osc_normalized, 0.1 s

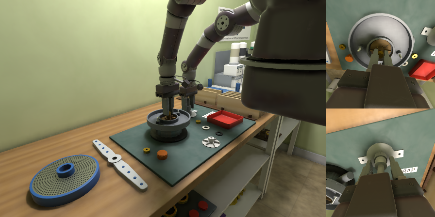R 582 -218 917, 0 0 -100, -1 -100 0, 51. L 510 4 978, -1 1 -100, -1 -100 -1, 17. Base. Camera -6 497 1266, 69 -62 -36, -68 -74 -3

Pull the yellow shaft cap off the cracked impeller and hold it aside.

[0.000, 0.003, 0.000, 0.000, 0.000, 0.000, -0.07, -0.001, 0.000, 0.016, 0.000, 0.000, 0.000, 0.85, 0.000, 0.000, 0.000]
